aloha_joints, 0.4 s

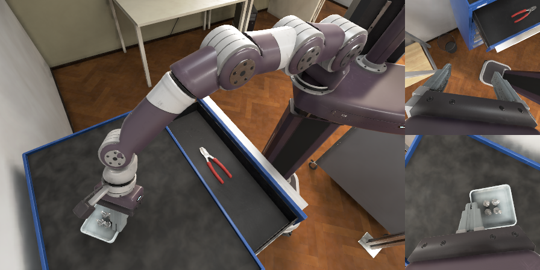R joints 50 79 -6 55 33 36 111, 521 -624 173, 46 -5 -89, -10 -100 0, 2. L joints -8 10 38 98 47 34 67, 430 45 295, 10 -42 -90, -99 -16 -3, 94. Torso joints 893. Camera 597 -423 724, -58 -8 -81, -21 98 5
[-0.137, 0.176, 0.659, 1.709, 0.822, 0.587, 1.167, 1.00, 0.871, 1.374, -0.111, 0.966, 0.578, 0.632, 1.941, 0.02, 0.893]

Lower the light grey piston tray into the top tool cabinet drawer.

[-0.136, 0.175, 0.660, 1.710, 0.823, 0.587, 1.165, 1.00, 0.879, 1.319, -0.088, 1.038, 0.607, 0.601, 1.906, 0.00, 0.893]
